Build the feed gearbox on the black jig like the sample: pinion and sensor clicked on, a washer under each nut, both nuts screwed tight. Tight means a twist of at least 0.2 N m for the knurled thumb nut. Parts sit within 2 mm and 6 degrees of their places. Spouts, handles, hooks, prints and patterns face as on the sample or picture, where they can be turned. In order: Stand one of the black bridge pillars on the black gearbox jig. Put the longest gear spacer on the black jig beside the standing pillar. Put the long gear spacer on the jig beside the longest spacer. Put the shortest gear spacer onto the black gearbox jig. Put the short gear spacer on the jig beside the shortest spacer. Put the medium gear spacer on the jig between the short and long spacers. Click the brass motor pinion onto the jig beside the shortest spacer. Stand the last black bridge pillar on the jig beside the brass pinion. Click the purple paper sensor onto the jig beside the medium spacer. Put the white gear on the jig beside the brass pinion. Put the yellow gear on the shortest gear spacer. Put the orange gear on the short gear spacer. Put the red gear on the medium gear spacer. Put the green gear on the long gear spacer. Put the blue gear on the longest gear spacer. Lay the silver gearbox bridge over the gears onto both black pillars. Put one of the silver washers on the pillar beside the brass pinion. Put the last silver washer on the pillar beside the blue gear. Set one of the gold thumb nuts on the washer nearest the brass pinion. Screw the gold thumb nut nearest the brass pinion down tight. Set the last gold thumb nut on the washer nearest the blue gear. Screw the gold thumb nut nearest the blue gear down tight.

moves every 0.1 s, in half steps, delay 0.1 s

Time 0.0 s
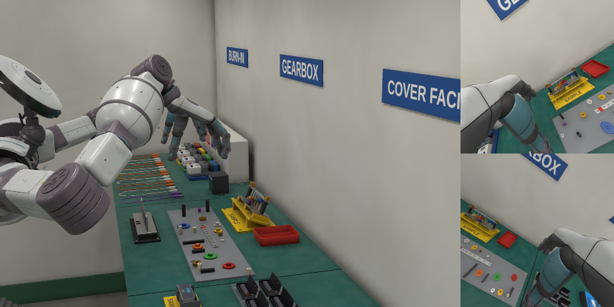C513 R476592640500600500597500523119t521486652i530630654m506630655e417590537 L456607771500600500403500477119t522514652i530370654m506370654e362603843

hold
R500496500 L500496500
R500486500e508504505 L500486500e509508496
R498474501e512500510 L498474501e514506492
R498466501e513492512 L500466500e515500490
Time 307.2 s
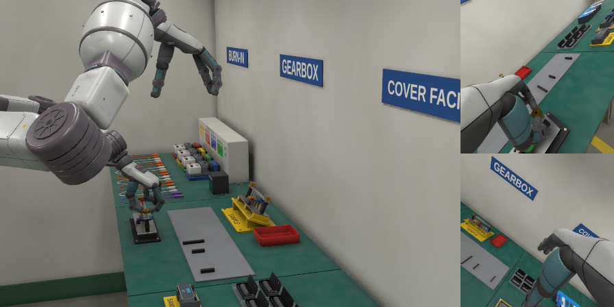C513 R471544606500600500594500534119t521486652i530630654m506630655e427555505 L429655704503600496402504520010t525464633i526424635m509444578e321582792

L500498500
hold
hold
L500500500499500503500
L499504503t500495498
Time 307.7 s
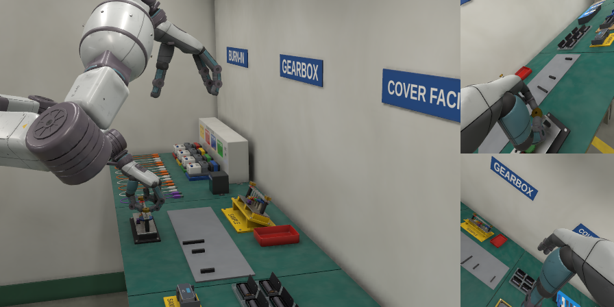C513 R471544606500600500594500534119t521486652i530630654m506630655e427555505 L429654704503600496402504520010t525464633i526424635m509444578e321582792

L500506504
L499506503500502500500
L498504501
L500504500
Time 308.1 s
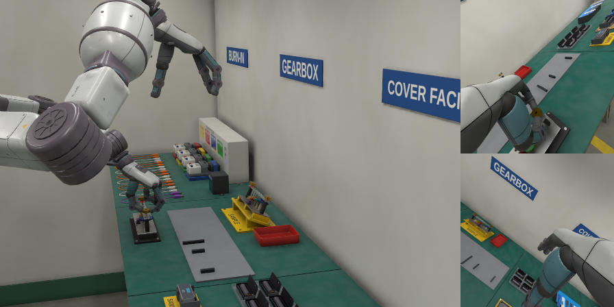C513 R471544606500600500594500534119t521486652i530630654m506630655e427555505 L429655705502600496402503521010t525464633i526424635m509444578e321582792

L500504500
L500506500
L500506500
L500504500
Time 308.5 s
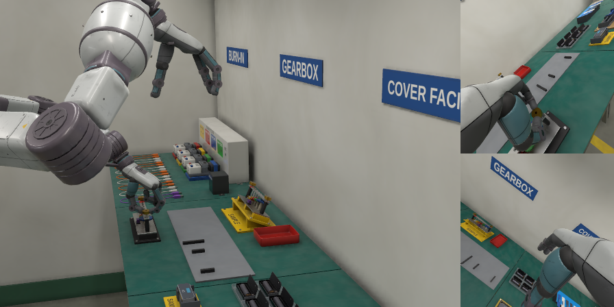C513 R471544606500600500594500534119t521486652i530630654m506630655e427555505 L429656705502600496402503521010t525464633i526424635m509444578e320582792

L500504500
L500504500
L500504500
L500504500
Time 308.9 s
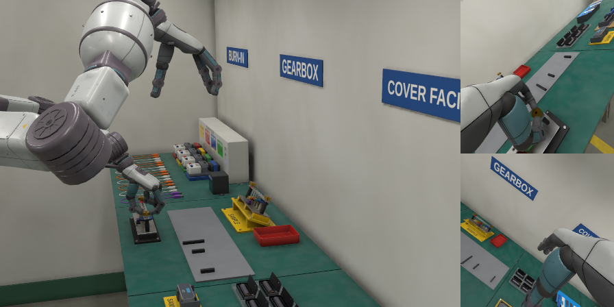C513 R471544606500600500594500534119t521486652i530630654m506630655e427555505 L429657705502600496402503521010t525464633i526423635m509444578e321583792

L500502500
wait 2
L497502499t500496499i501504499
L495502498t500499500i500501500
Lt500501500i500500499
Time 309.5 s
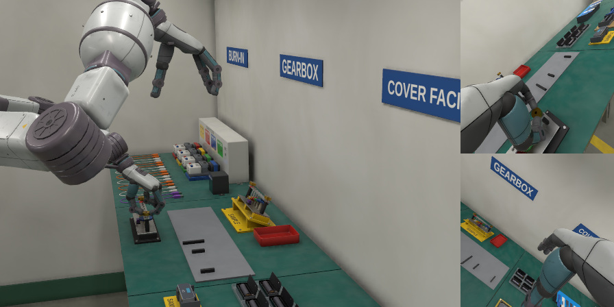C513 R471544606500600500594500534119t521486652i530630654m506630655e427555505 L428657705502600496402503521010t525464633i527423635m509444578e320583792

Li500500499
Lt500502500
L495500498i500499500
L493500498t501503500i500498500
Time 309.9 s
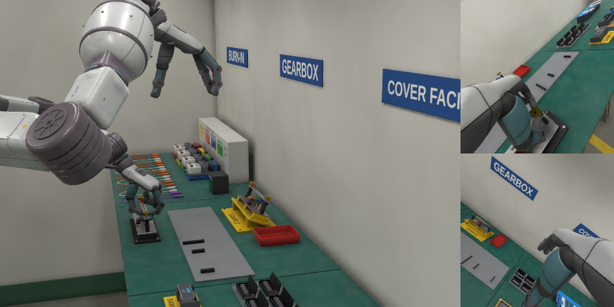C513 R471544606500600500594500534119t521486652i530630654m506630655e427555505 L428658705502600496402503521012t525465633i526421635m509444578e320583792

L492502501t500506500i499492500m500501504
L492502501t500509501i499489500m500502508
L492502501t499510504i498485500m500502509
L494498500t496510510i497488507m500500509
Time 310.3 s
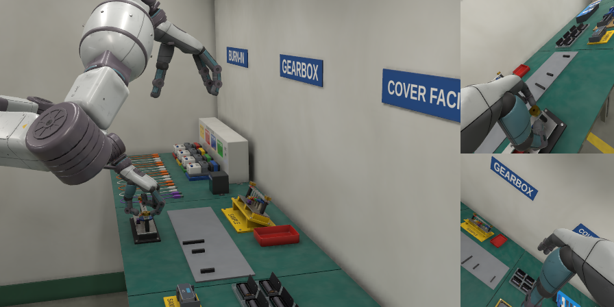C513 R471544606500600500594500534119t521486652i530630654m506630655e427555505 L426658705502600496402503521025t525473633i525411635m509446584e319583792

L494496500t495510514i497492512
L494492502t498509514i498493516m500499504
L492492501t501509510i499495512m500500502
L488492496t502505505i500496506
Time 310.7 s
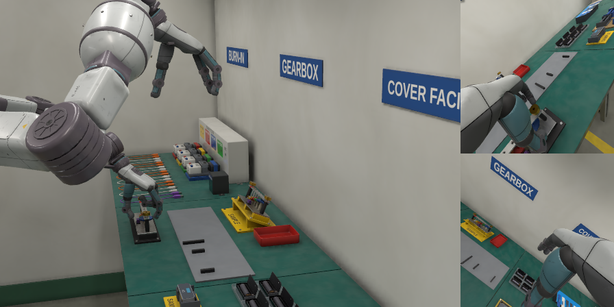C513 R471544606500600500594500534119t521486652i530630654m506630655e427555505 L425657705502600496402503521045t521486650i521396651m509445592e318583792

L484492491t502502502i500499502
L480492488
L477494490
L471494492t498500500
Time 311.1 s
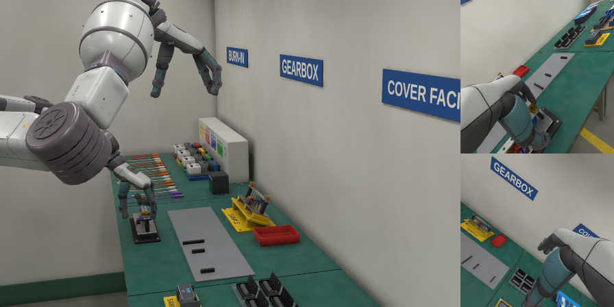C513 R471544606500600500594500534119t521486652i530630654m506630655e427555505 L421655703502600496402503521049t523489653i521394655m509446593e315582793

L470494494e482490505
L470496499
L472498504i500505500
L476498511i499507500
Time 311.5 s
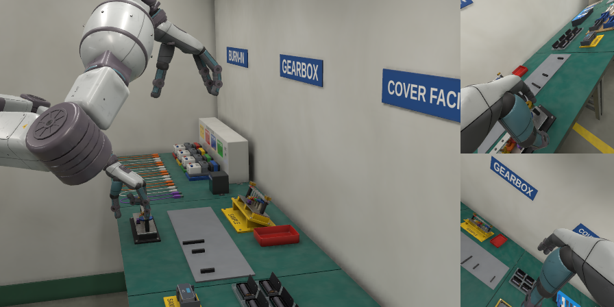C513 R471544606500600500594500534119t521486652i530630654m506630655e427555505 L415654702502600496402503521052t521489653i522389655m509446593e312581794

L482500520i499507500
L488500526
L494502530i497503500
L503502531
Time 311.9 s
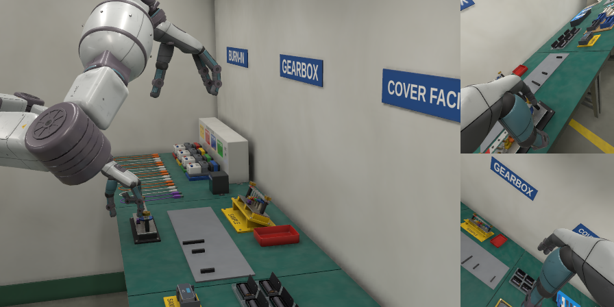C513 R471544606500600500594500534119t521486652i530630654m506630655e427555505 L411654705502600496402503522047t521489653i523398655m509446593e307579794

L512502525i498498500
L518500519i499497500
L522500513i499495500
L526500505i499493500
